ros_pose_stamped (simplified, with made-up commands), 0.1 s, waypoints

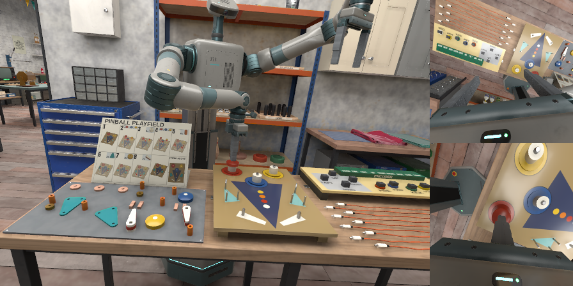R 400 -68 105, 1 0 -100, 98 -18 1, 0. L 629 231 534, 0 0 -100, 0 -100 0, 128. Base. Camera 1131 -598 452, -82 48 -30, 48 87 7
right_pose: {position: {x: 0.3998, y: -0.0683, z: 0.1050}, orientation: {x: 0.767, y: 0.642, z: 0.002, w: 0.002}}
right_gripper: {position: 0.0000}
left_pose: {position: {x: 0.6286, y: 0.2306, z: 0.5335}, orientation: {x: -1.000, y: 0.000, z: 0.000, w: 0.000}}
left_gripper: {position: 0.1280}
base: {forward: 0.0000, left: 0.0000, turn_left: 0.000}

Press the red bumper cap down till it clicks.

right_pose: {position: {x: 0.4003, y: -0.0683, z: 0.0982}, orientation: {x: 0.766, y: 0.642, z: -0.003, w: 0.000}}
left_pose: {position: {x: 0.6317, y: 0.2314, z: 0.5326}, orientation: {x: -1.000, y: 0.000, z: 0.000, w: 0.000}}
base: {forward: 0.0002, left: 0.0003, turn_left: 0.001}
